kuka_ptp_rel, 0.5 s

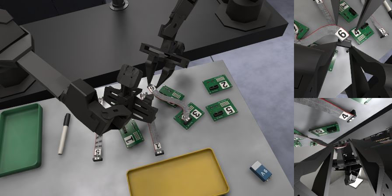R joints 37 45 63 57 87 -108, 372 -25 74, -59 60 -54, -72 -69 3, 36. L joints 63 18 107 -47 14 -122, 336 10 60, 48 -53 -70, -73 -68 2, 24. Camera 762 -80 630, -55 8 -83, 27 96 -9

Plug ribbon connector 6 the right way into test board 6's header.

R: PTP_REL {A1 1.60, A2 0.38, A3 1.41, A4 0.67, A5 -1.92, A6 -0.23}
R: GRIP(35.8)
L: GRIP(14.3)
